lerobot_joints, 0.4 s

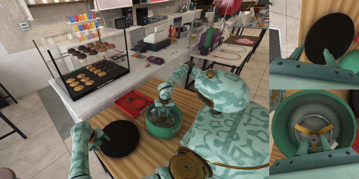R joints 118 23 -92 121 -111 105 112, 394 -47 99, 0 0 -100, 73 68 0, 39. L joints 100 67 -80 95 137 -104 61, 533 345 68, 0 -31 -95, 0 -95 31, 69. Torso joints 196. Base. Camera 89 442 730, 61 -52 -59, -69 -72 -8
{"right_j1.pos": 117.9, "right_j2.pos": 22.8, "right_j3.pos": -91.7, "right_j4.pos": 121.3, "right_j5.pos": -111.3, "right_j6.pos": 104.9, "right_j7.pos": 112.1, "right_grip.pos": 35, "left_j1.pos": 99.8, "left_j2.pos": 66.6, "left_j3.pos": -80.4, "left_j4.pos": 94.5, "left_j5.pos": 136.6, "left_j6.pos": -104.1, "left_j7.pos": 60.7, "left_grip.pos": 62, "t1.pos": 196.2, "forward.pos": 0.0, "left.pos": 0.0, "turn_left.pos": 0.0}

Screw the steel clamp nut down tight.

{"right_j1.pos": 121.7, "right_j2.pos": 22.6, "right_j3.pos": -95.3, "right_j4.pos": 121.4, "right_j5.pos": -107.3, "right_j6.pos": 100.1, "right_j7.pos": 64.4, "right_grip.pos": 35, "left_j1.pos": 99.8, "left_j2.pos": 66.6, "left_j3.pos": -80.4, "left_j4.pos": 94.5, "left_j5.pos": 136.6, "left_j6.pos": -104.1, "left_j7.pos": 60.7, "left_grip.pos": 62, "t1.pos": 196.2, "forward.pos": 0.0, "left.pos": 0.2, "turn_left.pos": 0.0}
